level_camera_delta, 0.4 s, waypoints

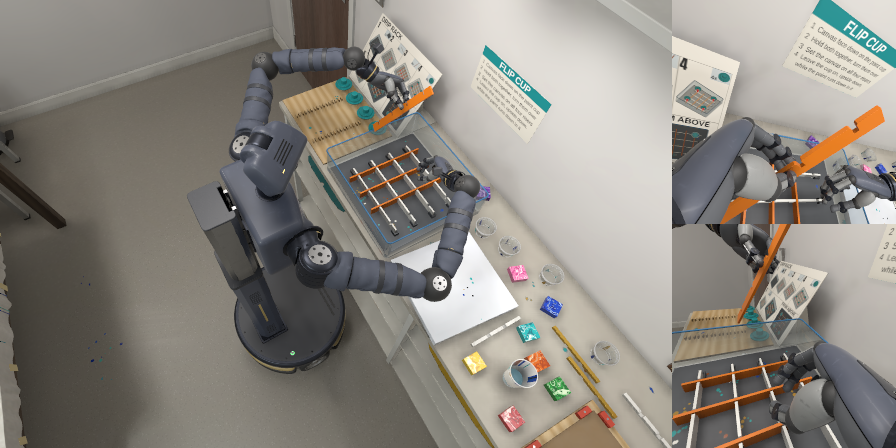R 290 1117 841, -53 81 24, 18 -17 97, 18, tips 15 30 124, 24 63 125, 6 63 126, -10 40 66, -22 39 60. L 223 982 1026, 40 48 -78, -78 -27 -56, 2, tips 15 -39 124, 23 -56 125, 6 -55 125, -10 -43 56, -22 -42 51. Base. Camera 1274, 0 87 50, 100 0 0

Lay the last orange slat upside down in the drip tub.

R509466496505535538499t500500500i500500500m500500500r500500500l500500500 L546495425460495494498t502488496i500506498m500506497r500500500l500500500 B500500500
